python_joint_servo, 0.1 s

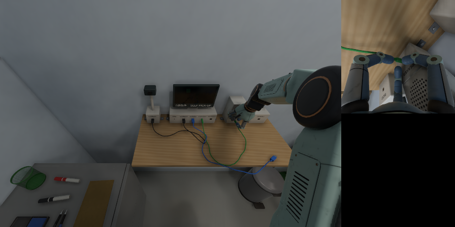R joints 19 27 93 13 38 -28, 551 -172 46, 28 0 -96, 96 0 28, 20, tips 0 -19 133, 15 9 132, -15 9 132. Torso joints 268. Base. Head 0 44. Camera 52 210 591, 72 0 -69, 0 -100 0
arm.servo_j([0.338, 0.470, 1.625, 0.226, 0.659, -0.487])
arm.gripper.move(0.020)
arm.move_thumb(0.000, -0.019, 0.133)
arm.move_index(0.015, 0.009, 0.132)
arm.move_middle(-0.015, 0.009, 0.132)
torso.move(0.268)
base.move(0.000, 0.000, 0.000)
head.move(0.001, 0.769)

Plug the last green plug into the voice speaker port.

arm.servo_j([0.338, 0.464, 1.635, 0.233, 0.645, -0.492])
arm.gripper.move(0.018)
arm.move_thumb(0.000, -0.010, 0.125)
arm.move_index(0.018, 0.011, 0.132)
arm.move_middle(-0.018, 0.011, 0.132)
